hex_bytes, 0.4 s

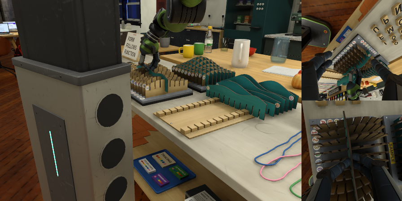R -8 267 1116, -1 93 37, 88 -17 44, 1, tips 0 -9 145, 12 8 146, -12 9 147. L -250 171 1136, 43 90 3, 35 -20 91, 94, tips 0 56 146, 12 -55 147, -12 -55 146. Base. Camera 381, 0 36 93, 100 1 0

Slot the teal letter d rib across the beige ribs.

800800800800800800F0E8007DD8048008268078008258078008008008008008003F9800800800800800800800800800800800800
